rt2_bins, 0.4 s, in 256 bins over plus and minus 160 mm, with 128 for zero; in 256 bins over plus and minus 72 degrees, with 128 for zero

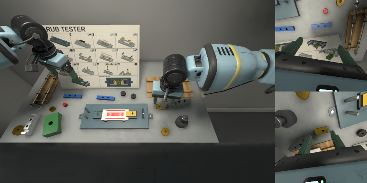R 423 -113 52, 0 -1 -100, 13 99 -1, 57. L 519 328 120, 0 0 -100, 36 93 0, 110. Base. Head 0 56. Camera 169 0 514, 56 0 -83, 0 -100 0

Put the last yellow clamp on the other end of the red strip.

0 128 128 123 128 128 128 122 128 128 128 128 128 128 0 128 128 128 128 128
